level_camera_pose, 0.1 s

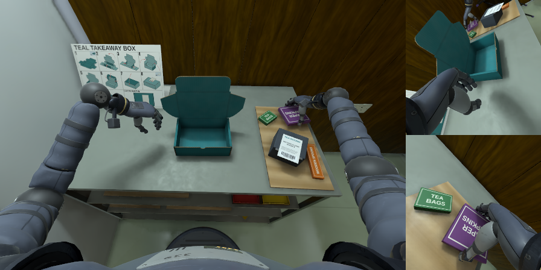R 444 598 558, 0 100 0, -19 0 98, 96, tips 15 -14 121, 21 108 122, 3 106 125, -13 106 121, -28 101 104. L -200 504 396, 0 100 0, -88 0 -47, 30, tips 15 -24 124, 21 -69 126, 4 -69 125, -12 -69 121, -27 -71 109. Base. Head 0 54. Camera 1437, 0 81 59, 100 0 0
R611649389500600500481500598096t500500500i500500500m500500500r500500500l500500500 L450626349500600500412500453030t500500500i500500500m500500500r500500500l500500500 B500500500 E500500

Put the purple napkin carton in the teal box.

R611640388500600500481500598091t497506501i500497501m500491501r501496501l500502500 Li500499500l500501500
